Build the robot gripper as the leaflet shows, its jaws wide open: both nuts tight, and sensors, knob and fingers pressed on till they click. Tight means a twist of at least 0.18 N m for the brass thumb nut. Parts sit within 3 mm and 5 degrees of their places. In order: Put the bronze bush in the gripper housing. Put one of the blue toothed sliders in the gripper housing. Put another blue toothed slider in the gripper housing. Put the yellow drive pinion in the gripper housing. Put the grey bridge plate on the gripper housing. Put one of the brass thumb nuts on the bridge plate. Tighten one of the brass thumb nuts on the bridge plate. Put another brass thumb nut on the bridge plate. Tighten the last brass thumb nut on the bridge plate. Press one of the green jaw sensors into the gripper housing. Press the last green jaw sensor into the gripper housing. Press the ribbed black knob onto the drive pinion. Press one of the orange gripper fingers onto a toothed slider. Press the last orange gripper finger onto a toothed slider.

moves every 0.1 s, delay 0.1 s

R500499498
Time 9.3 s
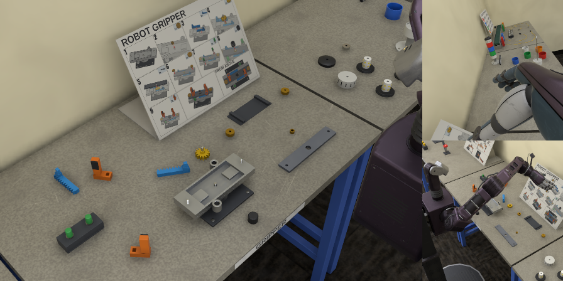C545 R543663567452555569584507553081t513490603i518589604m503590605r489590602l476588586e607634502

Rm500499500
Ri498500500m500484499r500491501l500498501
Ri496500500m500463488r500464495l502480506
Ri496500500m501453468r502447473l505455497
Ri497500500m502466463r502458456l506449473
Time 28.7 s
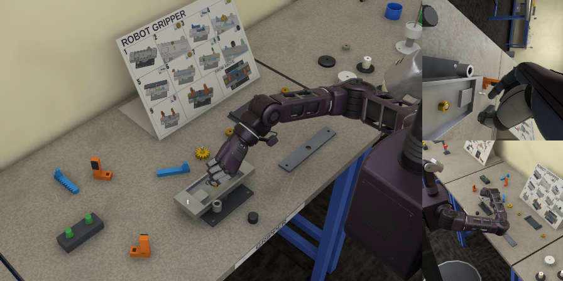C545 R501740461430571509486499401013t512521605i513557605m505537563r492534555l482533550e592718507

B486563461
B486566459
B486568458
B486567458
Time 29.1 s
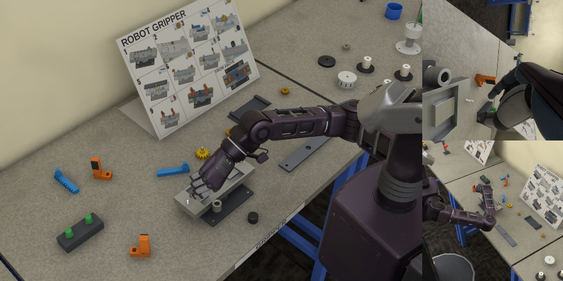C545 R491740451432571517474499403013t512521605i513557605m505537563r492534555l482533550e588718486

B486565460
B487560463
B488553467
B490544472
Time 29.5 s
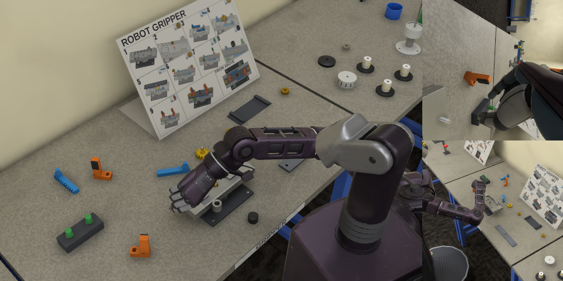C545 R481740442434571525464499407013t512521605i513557605m505537563r492534555l482533550e581718465

B492534479
B494524485
B497512492
hold
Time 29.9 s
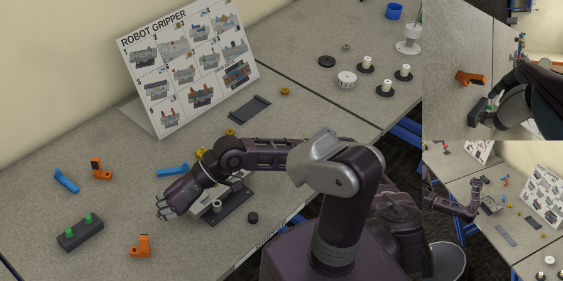C545 R475740437436571529458499409013t512521605i513557605m505537563r492534555l482533550e576718453

hold
hold
hold
hold
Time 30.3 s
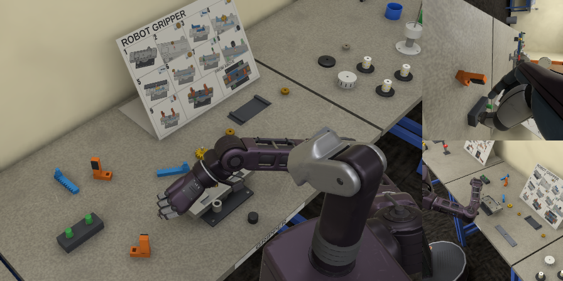C545 R476740438436571529458499409013t512521605i513557605m505537563r492534555l482533550e576718453

hold
hold
R501499504500503500500t500501500i500499500
R502499510500507500500
R504499519500513499500t500501500
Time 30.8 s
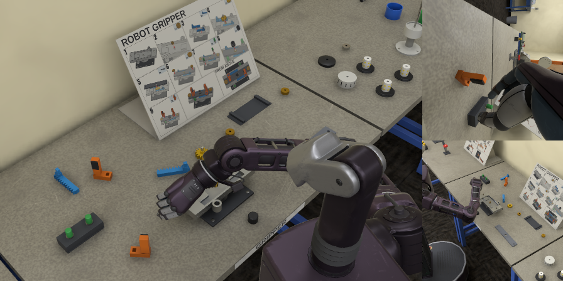C545 R476740439436571529457499410013t512521605i513557605m505537563r492534555l482533550e576718453

R505499526500517499500
R506498531500519499500
R506498533500520499500
R506498533500521499500
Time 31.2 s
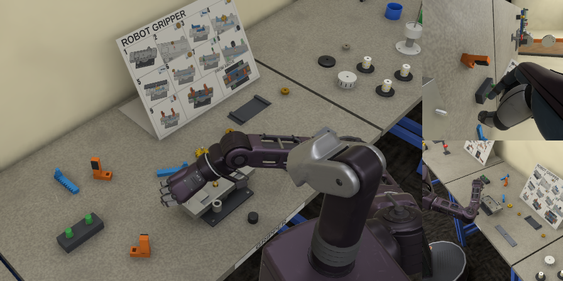C545 R478740448444572541440499420012t513522605i513556605m505537563r492534555l482533550e580718454

R506498533500522499500
R506499532500521499500
R506499533500521499500
R506499533500521500500
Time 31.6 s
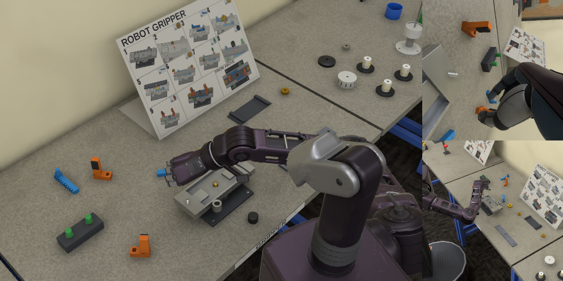C545 R481739462459573554420500440012t513522605i513556605m505537563r492534555l482533550e581718454

R506499533500521500500
R506501533499520499500
R505504531499519499500
R503516524500515499500
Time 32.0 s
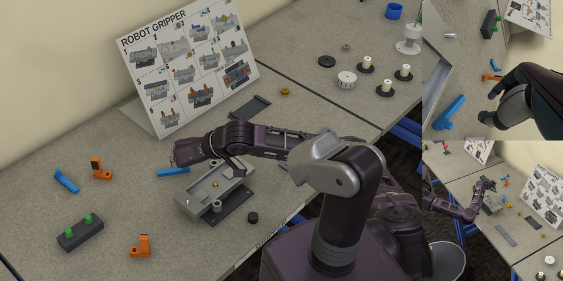C545 R484739476476574563406500465012t513522605i513556605m505537563r492534555l482533550e581719453

R501527517501510500500
R500529509
R500524504
R500514500
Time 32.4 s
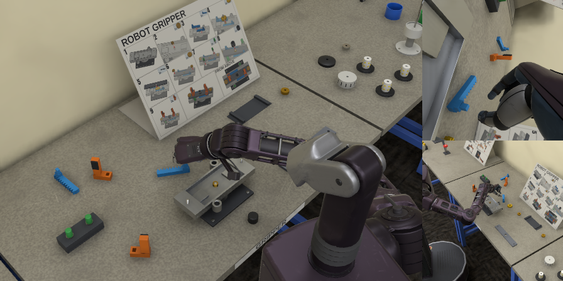C545 R486748484486574565402500479012t513522605i513556605m505537563r492534555l482533550e579723452

hold
R499500498
hold
hold
R499504502500501499500
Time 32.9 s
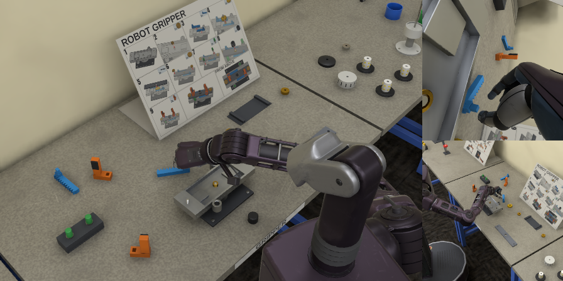C545 R486751485486574566402500479012t513522605i513556605m505537563r492534555l482533550e579725451

R498509505
R497513507
R497512507
R498510506
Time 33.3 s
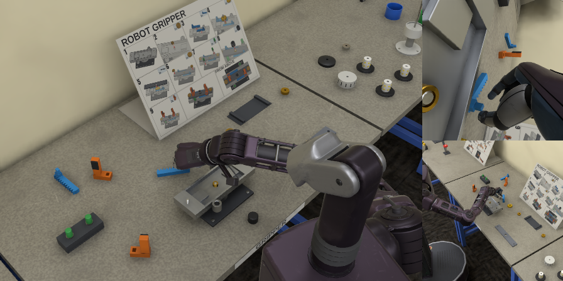C545 R485755487487574566402501480012t513522605i513556605m505537563r492534555l482533550e578726450

R498507504
R499504501
hold
hold
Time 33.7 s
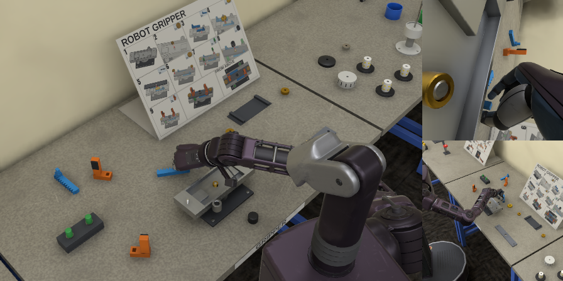C545 R485758489487574565402501480012t513522605i513556605m505537563r492534555l482533550e577726450

hold
R500499500t500505500i500495500
hold
Rt500505500i500494500
Rt500505500i501494500
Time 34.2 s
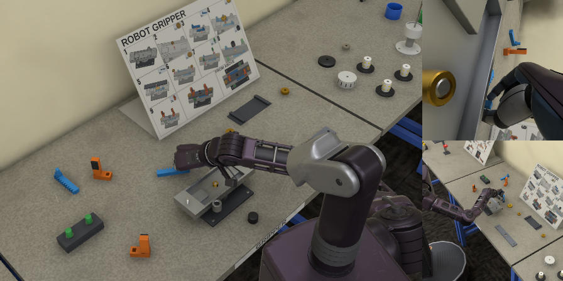C545 R485758489487574566402501480007t513526605i513553606m505537563r492534555l482533550e577726450

Rt500505500i501494500
Rt500505500i501494500
Rt500504498i500495498
R499500499t501508497i501491496m500500497r500500498l500500498
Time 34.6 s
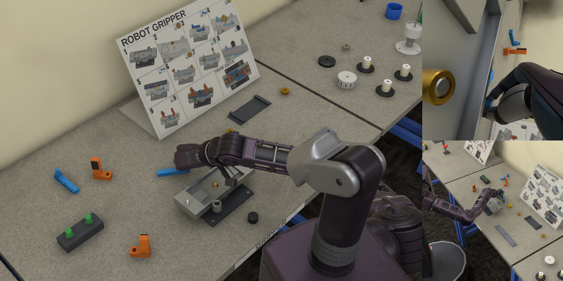C545 R485758489487574566402501480001t513529605i513549607m505537563r492534555l482533550e577726450

Rt501510496i502490495
Rt501511497i502490497r500500497
Rm500500497l500500498
Rr500500498
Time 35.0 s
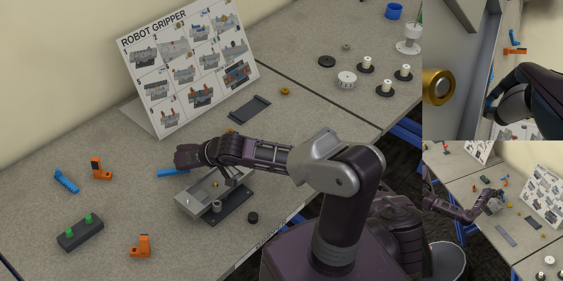C545 R485758489487574566402501480000t513530605i514548606m505537560r492534553l482533548e577726450

hold
R500496499i501490496m500500497r500500498l501501498
R500489499
R499477499r500500498l500500498
